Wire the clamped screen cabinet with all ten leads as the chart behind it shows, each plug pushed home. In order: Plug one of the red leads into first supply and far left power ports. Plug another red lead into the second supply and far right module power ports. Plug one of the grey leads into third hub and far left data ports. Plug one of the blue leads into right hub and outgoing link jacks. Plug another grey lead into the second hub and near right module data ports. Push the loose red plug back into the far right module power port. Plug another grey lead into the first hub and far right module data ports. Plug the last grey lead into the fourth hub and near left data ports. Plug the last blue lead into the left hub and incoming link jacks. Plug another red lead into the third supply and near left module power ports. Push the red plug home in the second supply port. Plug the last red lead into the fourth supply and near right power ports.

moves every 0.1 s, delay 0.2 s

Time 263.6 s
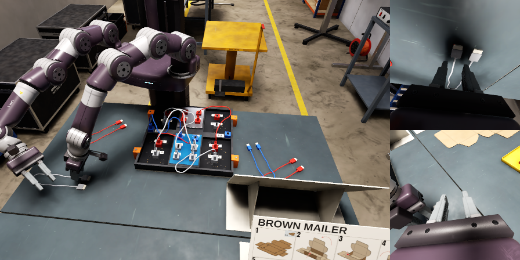C544 R376680364564564457445499416036e366618448 L384703392466594503491500400036e437599427

L505501501
L506501501
L506501501
L507502501500501500500
L506502501
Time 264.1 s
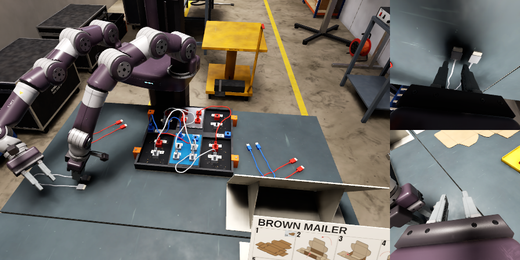C544 R376680364564564457445499416036e366618448 L386704392466594503491500400033e438599427

L506501501
L505501501
L503503501499501500500
L502505501
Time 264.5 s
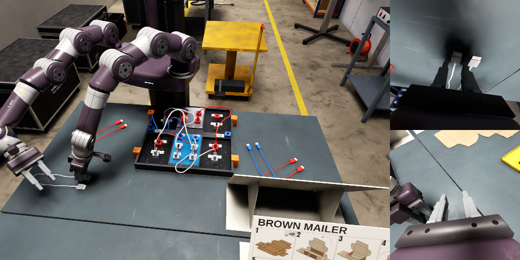C544 R376680364564564457445499416036e366618448 L388705392466594504490500400033e439599427

L501505501
L501504501
L501503501
L501503501
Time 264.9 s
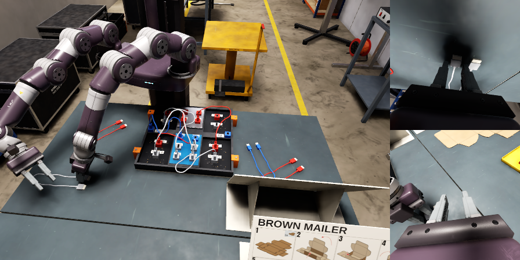C544 R376680364564564457445499416036e366618448 L388707392466594503489500401033e438601426

L501503501
L501503501
L501503501
L501503501
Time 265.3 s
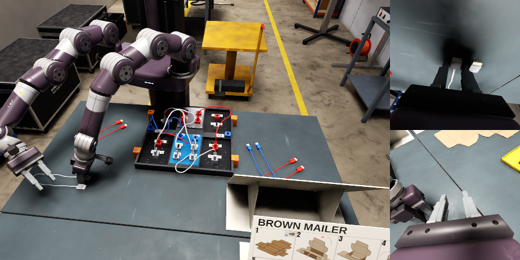C544 R376680364564564457445499416036e366618448 L388709392466594503489500401033e438602426

L501499501
hold
hold
hold
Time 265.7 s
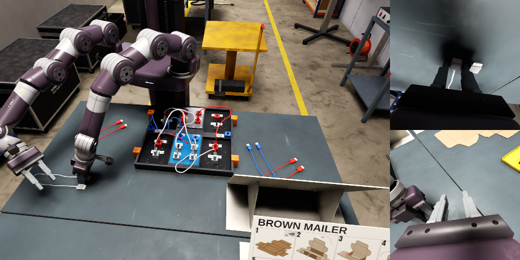C544 R376680364564564457445499416036e366618448 L388709392466594503489500401033e438602426

hold
hold
L500499501500500500467
hold
hold
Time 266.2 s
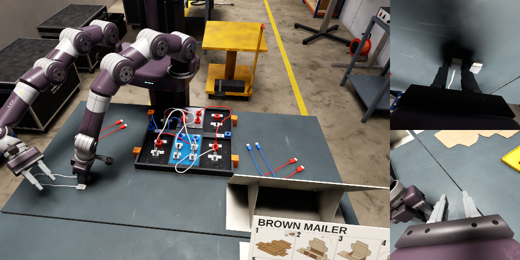C544 R376680364564564457445499416036e366618448 L388709392466594503489500401033e438602426

hold
hold
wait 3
L501492501
R502500503500500500514 L501486503
